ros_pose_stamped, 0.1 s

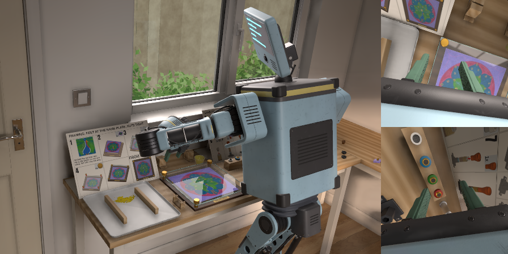R 438 -208 146, 33 -1 -94, 94 -5 33, 60. L 420 273 160, 42 1 -91, 9 -100 3, 60. Base. Camera -1055 1233 1051, 75 -54 -38, -55 -83 8
right_pose: {position: {x: 0.4376, y: -0.2083, z: 0.1457}, orientation: {x: 0.715, y: 0.678, z: 0.119, w: 0.119}}
right_gripper: {position: 0.0596}
left_pose: {position: {x: 0.4205, y: 0.2732, z: 0.1605}, orientation: {x: 0.976, y: 0.046, z: 0.214, w: 0.004}}
left_gripper: {position: 0.0599}
base: {forward: 0.0000, left: 0.0000, turn_left: 0.000}

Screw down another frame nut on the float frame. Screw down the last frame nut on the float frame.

right_pose: {position: {x: 0.4278, y: -0.2517, z: 0.1558}, orientation: {x: 0.686, y: 0.699, z: 0.141, w: 0.146}}
left_pose: {position: {x: 0.4200, y: 0.2727, z: 0.1603}, orientation: {x: 0.975, y: 0.048, z: 0.215, w: 0.002}}
base: {forward: 0.0001, left: 0.0000, turn_left: 0.000}
